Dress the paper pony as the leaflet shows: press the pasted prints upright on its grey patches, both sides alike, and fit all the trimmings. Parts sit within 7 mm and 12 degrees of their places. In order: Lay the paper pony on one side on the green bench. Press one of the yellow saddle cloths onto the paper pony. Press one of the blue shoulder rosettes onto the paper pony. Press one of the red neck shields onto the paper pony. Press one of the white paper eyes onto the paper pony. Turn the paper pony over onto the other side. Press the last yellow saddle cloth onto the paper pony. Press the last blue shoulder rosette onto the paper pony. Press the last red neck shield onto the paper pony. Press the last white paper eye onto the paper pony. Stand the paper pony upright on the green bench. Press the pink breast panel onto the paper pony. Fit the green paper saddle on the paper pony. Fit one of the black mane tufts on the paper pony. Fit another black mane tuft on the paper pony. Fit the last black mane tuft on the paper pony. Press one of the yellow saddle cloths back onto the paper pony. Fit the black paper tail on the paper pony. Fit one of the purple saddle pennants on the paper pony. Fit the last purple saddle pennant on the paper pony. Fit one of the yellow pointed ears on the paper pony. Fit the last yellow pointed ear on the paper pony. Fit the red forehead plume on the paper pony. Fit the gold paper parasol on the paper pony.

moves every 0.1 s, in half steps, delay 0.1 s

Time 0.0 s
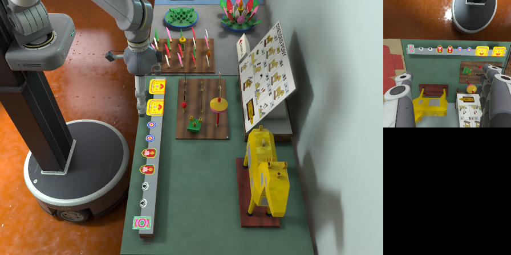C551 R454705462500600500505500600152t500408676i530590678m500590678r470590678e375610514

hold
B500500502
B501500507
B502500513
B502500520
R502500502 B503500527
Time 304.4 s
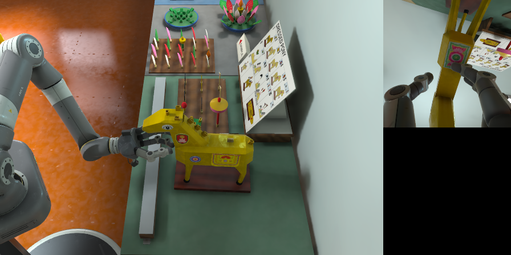C551 R470755446599489499503520598072t500455676i530516678m500551678r470625657e362675472

hold
Ri500502501
Ri500503502
Ri500504502
Ri500505502
Ri500505502
R504500498i500506502
Ri500506502
Ri500506502
R500502500
R488502499
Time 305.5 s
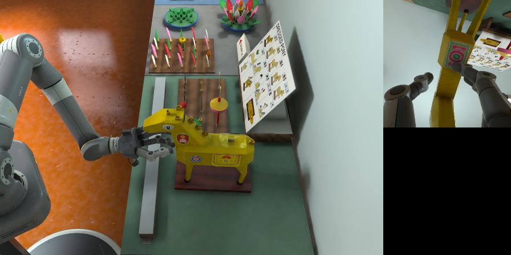C551 R470754445599489499503520598072t500455676i530517678m500551678r470625657e363674472

R476504501i500503501
R466506500i500497499
R466506500i500496499
R472506501i500496499
R478504501
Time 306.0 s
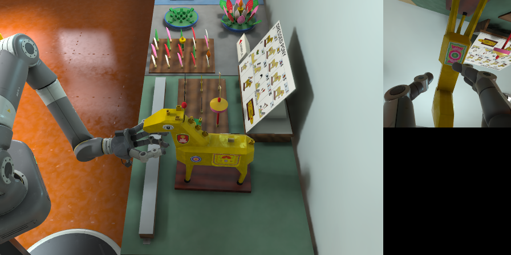C551 R463756446599489499503520598072t500455676i530519679m500551678r470625657e358675472

R488500499i500498499
R496500500
hold
hold
R481510513t500502500i500542507m500496500
R461520528t500501500i500608479m500495500
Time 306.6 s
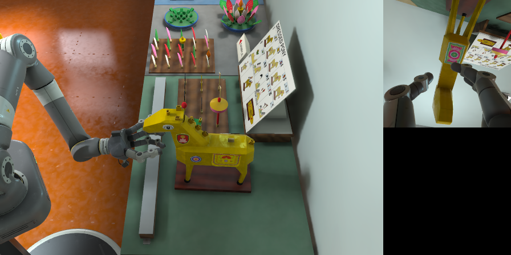C551 R460756446599489498504520598072t500455676i530517679m500551678r470625657e357675472

R448526538t500507499i500598478m500490499r500498502
R444528537t500501500i500564471m500497500r500501500
R446528536m500495500
R452526534t500507499i500504497m500488499r500499501
R463520526t500499500i500502498m500497500r500499500
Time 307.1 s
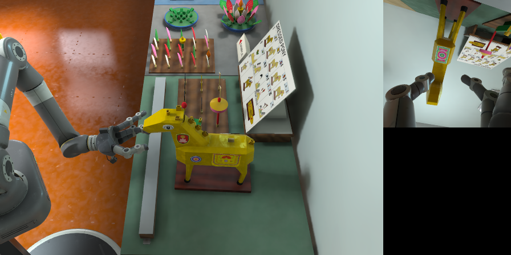C551 R446763456599489499504520598061t500458676i530623658m500542678r470625657e348678472

R475514517
R488506509r500502498
Rr500503497
Ri500503497r500503497
Ri500503497r500505496
Ri500503497
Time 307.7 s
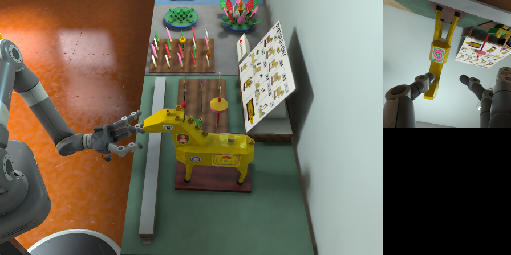C551 R441766459599489499504520598059t500458676i530619662m500540678r470620661e344679471

Ri500503497r500505496 B499500506
Ri500503497r500504497 B496500517
Rr500502498 B494500529
R496500500i500505496 B492500540
Ri500506495 B490500551
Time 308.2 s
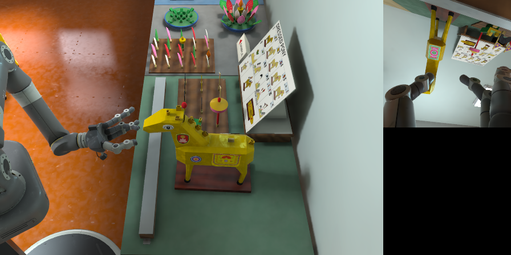C551 R434766464599489505498520598059t500457676i530615665m500540678r470624658e338679470

Rr500502498 B487499560
R498498500i500505496 B486499567
Ri500505496 B485499571
R500500500i500505496 B484499574
R500500500i500503497 B484499576
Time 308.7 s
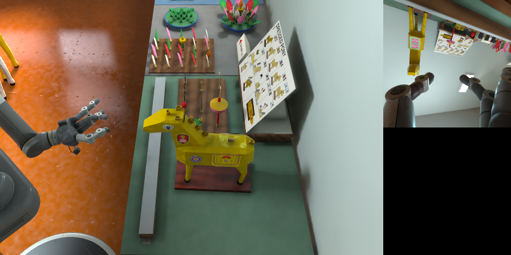C551 R402766478595489529474520594059t500457676i530622659m500540678r470623659e309679462

B484499576
B485499574
B485499569
B487499563
B488499555
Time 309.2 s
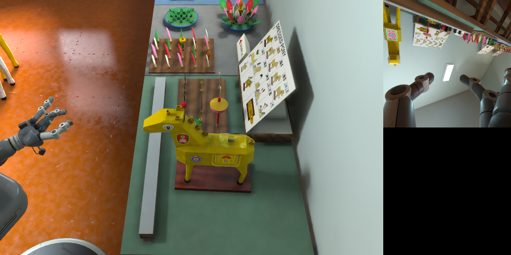C551 R362766484584489554449520584059t500457676i530624657m500540678r470623659e278679442

R502500500 B490499546
B492500535
R502500500 B495500524
B498500512
R504500500 B503500504
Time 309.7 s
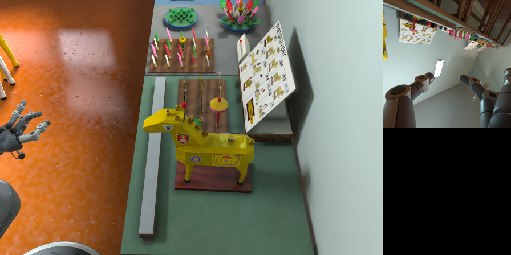C551 R342766483575489565437520575059t500457676i530624657m500540678r470623659e263679428

B511500504
B523500508
B534500511
B544500514
B552501518
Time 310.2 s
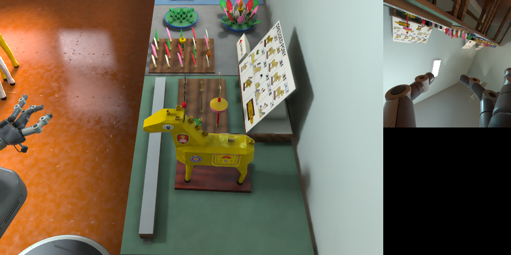C551 R343766494573489567435520574059t500457676i530624657m500540678r470623659e264679435

B558501521
B562501521
B565501522
B566501523
B564501522
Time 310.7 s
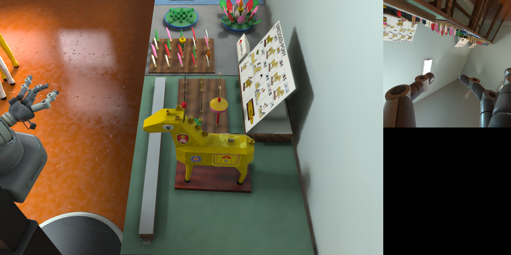C551 R341766526568489573430520568059t500457676i530624657m500540678r470623659e267679460

B559501520
B553501518
B545501515
B536501512
B526500508
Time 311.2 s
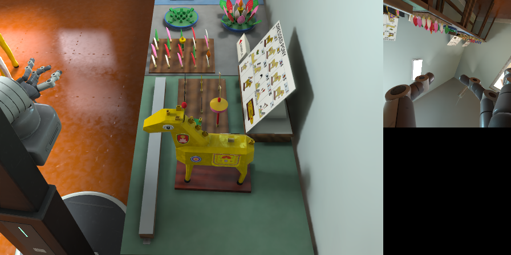C551 R337766554562489577425520563059t500457676i530624657m500540678r470623659e268679484

B514500504
B505500500
B502500491
B503500479
R504502504 B506500468
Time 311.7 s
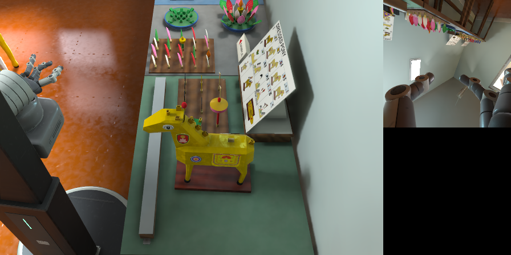C551 R339766560563489577426520564059t500457676i530624657m500540678r470623659e269679491

B509500458
R502500500 B511500450
B512499442
R502500500 B514499434
B515499429
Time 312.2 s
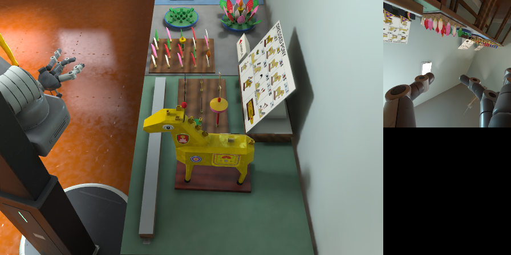C551 R365766565576489564439520576059t500457676i530624657m500540678r470623659e281680509

R502500500 B516499426
B516499423
B517499422
B517499423
R502500500 B516499425
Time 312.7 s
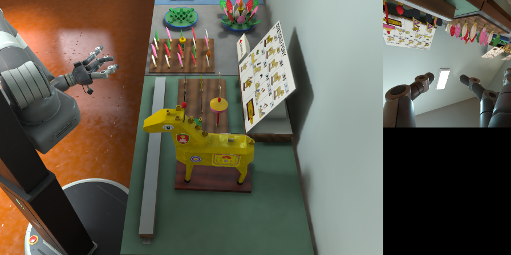C551 R406766564591489540463520591059t500457676i530624657m500540678r470623659e309680534

B515499428
B514499434
B513499442
R498500500 B511499450
B509499458
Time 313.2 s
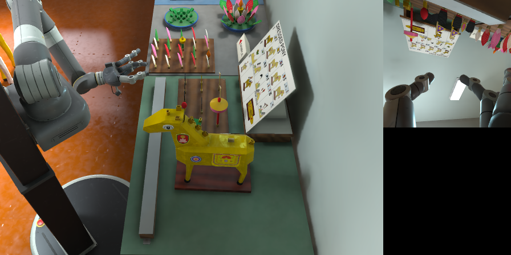C551 R440766554598489516487520597059t500457676i530624657m500540678r470623659e340680549

B507500468
B504500479
R498498500 B502500490
R496498500
hold
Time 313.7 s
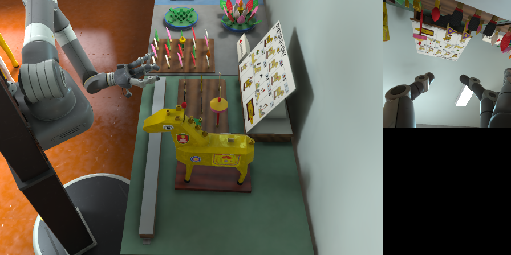C551 R451766548599489507495520598059t500457676i530624657m500540678r470623659e354680553

hold
R510480494500508506500t500498500m500502500
R523460489501518512500
R531444485503524516500m500502500
R535436484503528518500
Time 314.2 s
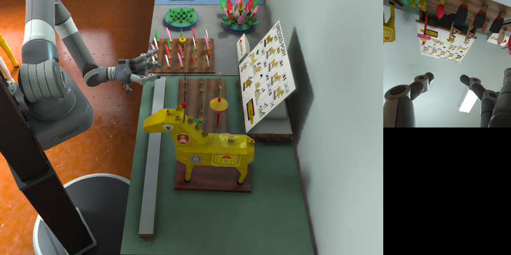C551 R454760547600495498503519598062t500456676i530624657m500541678r470623659e357671552

R537432484503530520500
R537432484501530522500
R537434484501530524500
R535436484503528524500
R533438481503526526500
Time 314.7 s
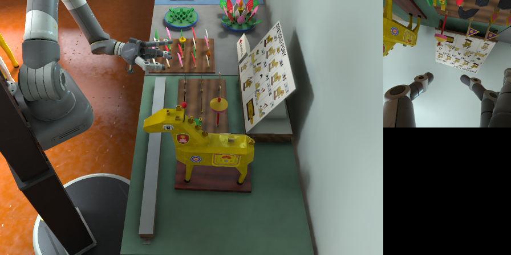C551 R464743541594516471525521594063t500456676i530624657m500542678r470623659e373641542

R531442481503524528500
R529450481503520530500
R527460479503516532500
R523472477502508534500
R519482477500502536500
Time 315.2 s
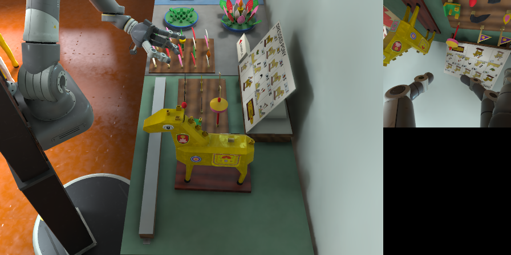C551 R471730536579542455535529589063t500456676i530624657m500542678r470623659e386620524

R515496477500496536500
R515510479500490534500
R511520476501484532500
R509526474501482530500
R509532476501478530500
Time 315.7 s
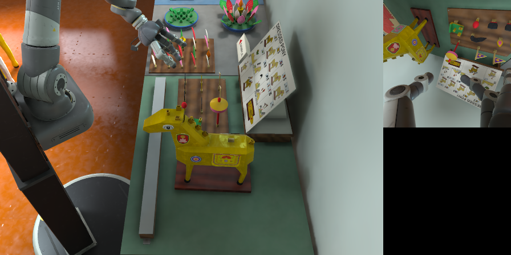C551 R475732529566565461516539591063t500456676i530624657m500542678r470623659e394610508

R509536476501476528500
R511538476501476526500
R509540476501474526500
R509544476501472526500
R511544476503472526500
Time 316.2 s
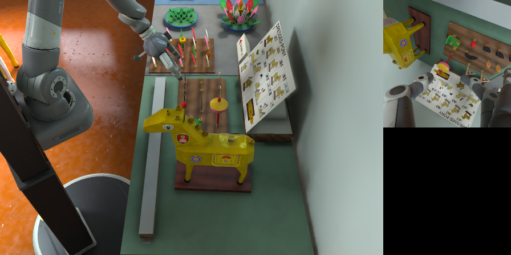C551 R477743523554580475484539590063t500456676i530624657m500542678r470623659e400607500

R511544474501472524500
R513546475501472522500
R513548477501472522500
R513546477501470522500
R515546475501470522500
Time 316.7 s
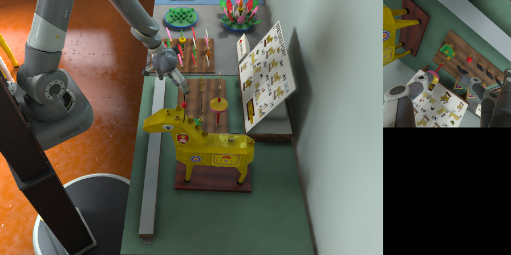C551 R480756517541590488452533581063t500456676i530624657m500542678r470623659e410608496

R515548475501470522500
R517548475501470522500
R517550475501470520500
R517550475501470520500
R515550475501470520500
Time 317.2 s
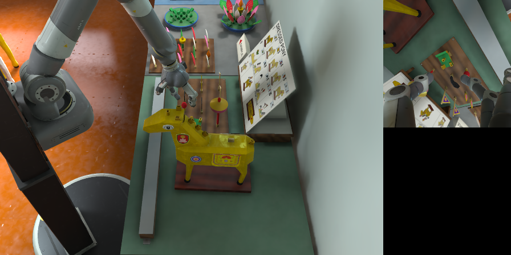C551 R484770511524597497425521563063t500456676i530624657m500542678r470623659e429615486

R517548475501468520500
R519548475501468520500
R519550475501470520500
R519550475501470518500
R517542479499472516500
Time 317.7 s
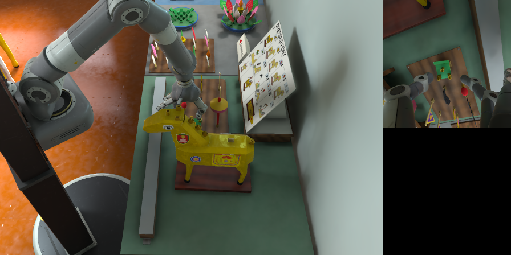C551 R489784504505600501408504538063t500456676i530624657m500542678r470623659e450628467

R513536483499476514500
R511528486500482510500
R509520488500488506500
hold
R500502498
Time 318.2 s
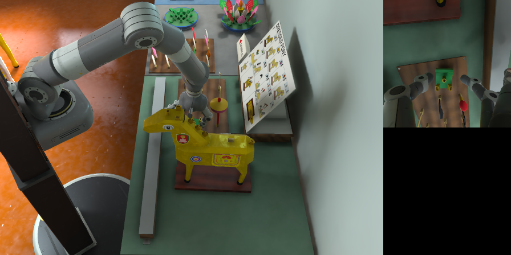C551 R492792500495600500402495521063t500456676i530624657m500542678r470623659e459641457

R500500500500500500500
hold
hold
R504514496
R506528494
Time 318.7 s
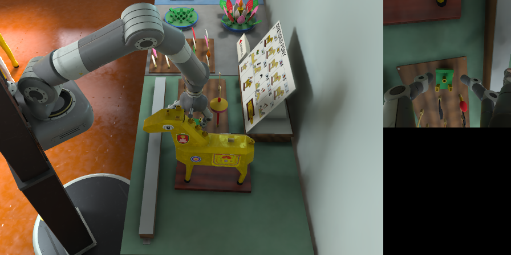C551 R492792500495600500402495521063t500456676i530624657m500542678r470623659e460641457

R506534496
R502532500
R500528500
R498524498
R500514500
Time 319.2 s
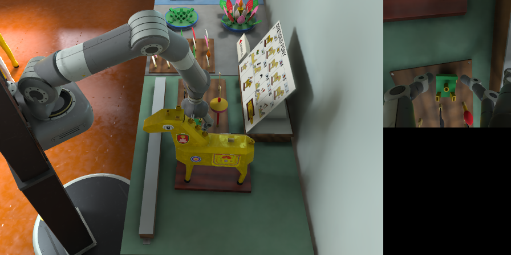C551 R493801499495600500402495521063t500456676i530624657m500542678r470623659e463648458

hold
hold
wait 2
Rt500504500m500496500r500502498
Rt500511500m500488500
Rt500503500i500499501m500495500r500501499
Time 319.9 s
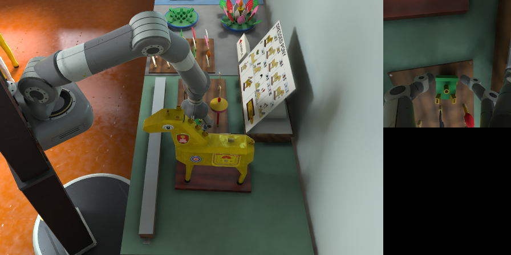C551 R493802499495600500402495521060t500457676i530624657m500540678r470623659e464649459

Rt500502500i500501500r500502498
Rt500502500m500497500
Rt500507499i500496503m500490498r500501499
Rt500512498i500493506m500483496r500497503
Rt500512497i500491507m500482495r500493506
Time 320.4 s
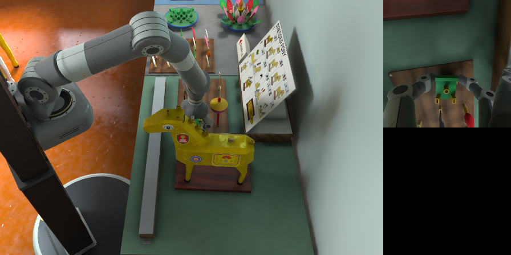C551 R493802499495600500402495521048t500462676i530621660m500534678r470621660e464649459

R500498500t500513497i500493505m500482495r500491507
R500486500i500495504r500492506
R500472500i500498501r500494504
R500456500r500496503
R500442500500502500500i500501499r500496503
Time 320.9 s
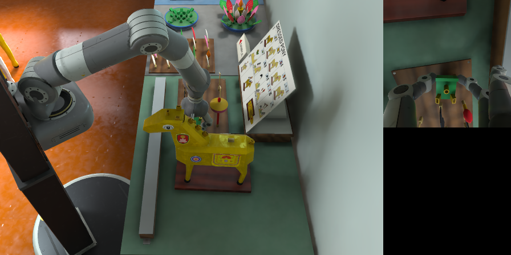C551 R493798499495600500402495521046t500464676i530606671m500533678r470610669e462647458

R502422496502512500500
R504406492506520502500r500499501
R505396486506526502500
R507396484504530502500
R507396484504530502500
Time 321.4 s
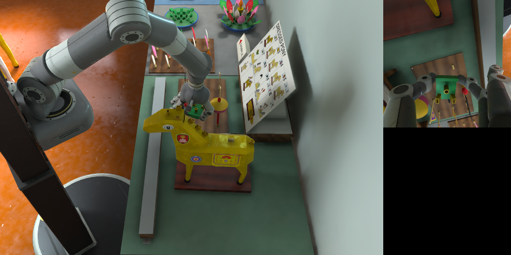C551 R494774497495600504407494536046t500464676i530604673m500533678r470607671e452631451

R507396480502532502500
R507398476500534502500
R509400474500534502500
R511406470500536502500
R514412465498536502500
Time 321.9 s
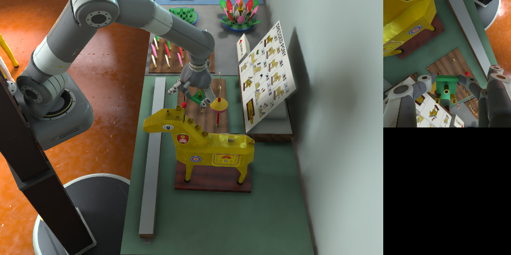C551 R496746491497600507423493563046t500464676i530604673m500533678r470607671e435615446

R516424461496536502500
R518434457496536502500
R520448451496536502500
R522460447496538502500
R525474441496538502500
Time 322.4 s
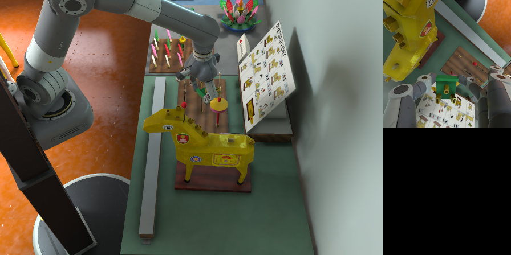C551 R501727479498600505449495586046t500464676i530604673m500533678r470607671e423607446

R529486437496536502500
R531500431498536500500
R535512428500536500500e517516473
R538524424500534500500
R538534424500534500500
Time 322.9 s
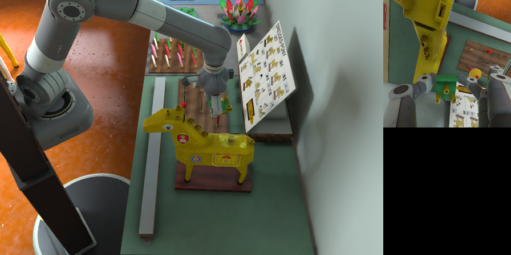C551 R509726461499600504482496598046t500464676i530604673m500533678r470607671e425609442

R535538434502530498500
R529538445502524498500
R518536463500514498500
R509532482500506498500
R500520496
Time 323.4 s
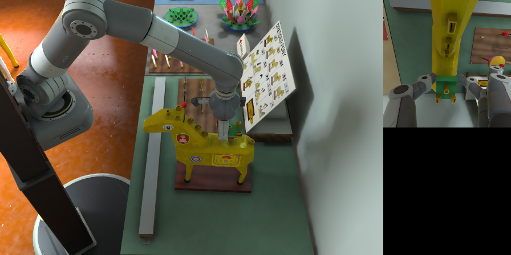C551 R517737446500600505504495600046t500464676i530604673m500533678r470607671e433616436

hold
hold
hold
R502500500498500496500
R502502498498500492500
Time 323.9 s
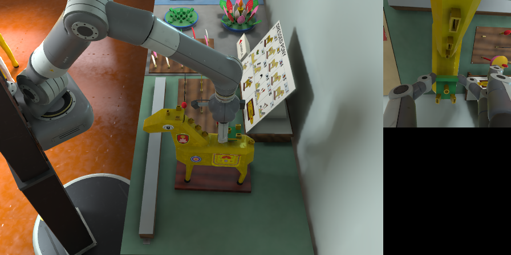C551 R517738446501600505504495600046t500464676i530604673m500533678r470607671e433616435

R502502498498500492500
R502502498498502492500
hold
hold
R500506500
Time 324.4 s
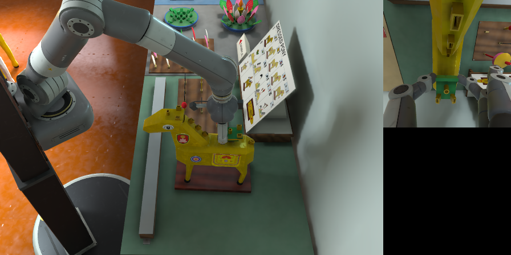C551 R518739445507600504505496600046t500464676i530604673m500533678r470607671e431615436

R500514500
R500518502
R500518502
R500516500
R502516498
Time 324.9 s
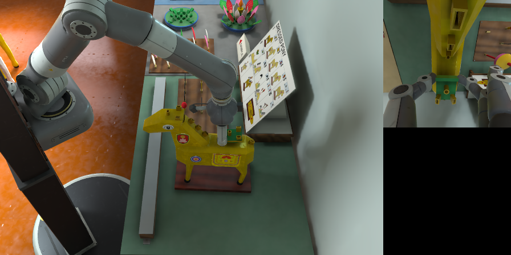C551 R517742446506600504505496600045t500464676i530604673m500533677r470607671e433616435

R504514498
R504510500
hold
hold
hold
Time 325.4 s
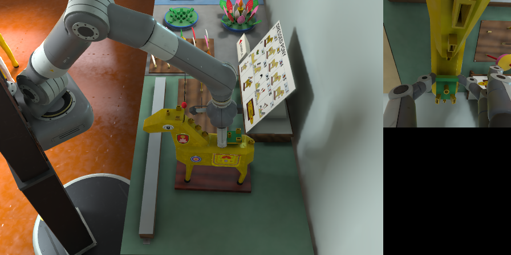C551 R517744446507600504505496600045t500464676i530604673m500533677r470607671e434617435

Rt500509498i500504498m500487497r500501499
Rt500503499i500501499m500495499r500501500
Rt500499500i500500499m500501500
Rt500498500i500499501m500502500r500501499
Rt500497500m500503500
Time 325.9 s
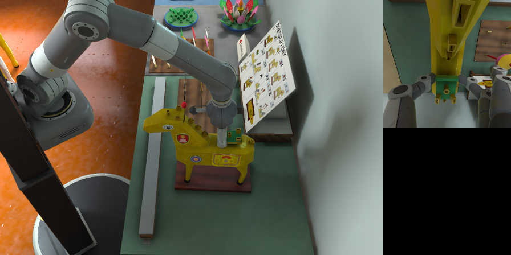C551 R518744446507600504505496600049t500462676i530604673m500534678r470606671e434617435

Rt500496500i500501500m500504500
Rt500493500i500509494m500507500r500509494
Ri500510493r500514490
Rt500496500i500515488
Ri500510492r500508494
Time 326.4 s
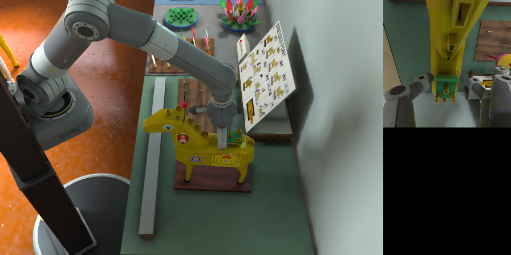C551 R518744446507600504505496600062t500456676i530612668m500541678r470616664e434617435

R500496500i500509493r500506495
R500480500i500508493r500505496
R500462500i500508493r500505496
R498458500i500505496
R500468500i500505496
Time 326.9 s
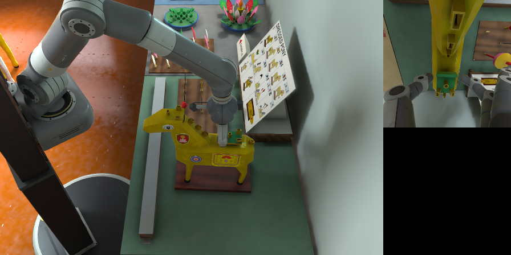C551 R518739446507600504505496600064t500455676i530621660m500542678r470624658e432615436

R502482500
Rr500502498
hold
Ri500502498
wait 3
R498500498
hold
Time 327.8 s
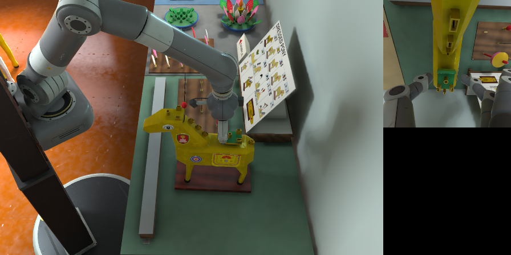C551 R518736446507600504505496600064t500455676i530623659m500542678r470623659e430614436

R500500500
hold
hold
R491492526504508500500t500508500i500502498m500492500r500502498
R480484553508518500500t500512500m500488500
R472478579510528500500t500512500m500488500
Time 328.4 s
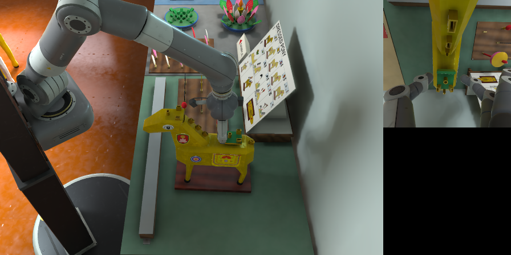C551 R517735447507600505507495600061t500456676i530623659m500541678r470622659e429613437

R468478591510534500500t500512500m500489500
R468482597510534500500t500512500m500490500
R470488597508534500500t500503499i500502498m500496499r500502498
R470494597508536502500t500502500i500503497m500498500r500503497
R470500597508536502500t500502500i500503497m500498500r500503497
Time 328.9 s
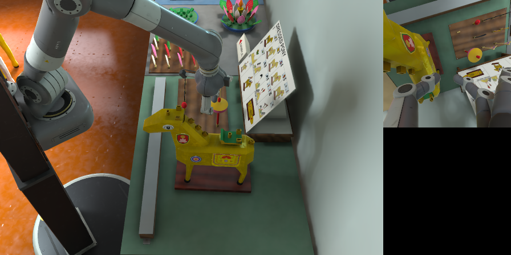C551 R509730472509599511537486592029t500473676i530622660m500524678r470622660e422607447

R472506597508536500500t500507499i500501499m500491498r500501499
R472516595506536500500t500501500i500503497m500500501r500504497
R474524593506534502500t500504499i500502498m500494499r500502498
R476532591506534502500t500499500i500504496m500502501r500504496e514506535
R474542587504536502500t500503500i500503497m500495499r500500499
